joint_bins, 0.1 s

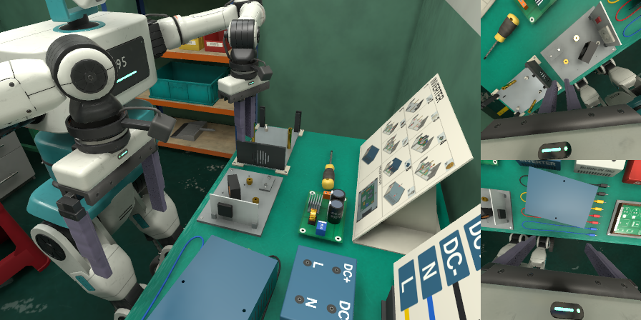R joints 120 65 -100 122 -70 98 -123, 356 -277 208, 0 0 -100, 0 -100 0, 128. L joints 102 46 -93 122 -80 91 49, 369 167 142, 0 1 -100, -45 -89 -1, 19. Torso joints 324. Base. Camera 647 -531 579, -32 76 -57, 93 37 -3

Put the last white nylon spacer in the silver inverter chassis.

128 128 128 128 128 128 128 255 128 117 127 123 129 126 167 38 128 128 128 128
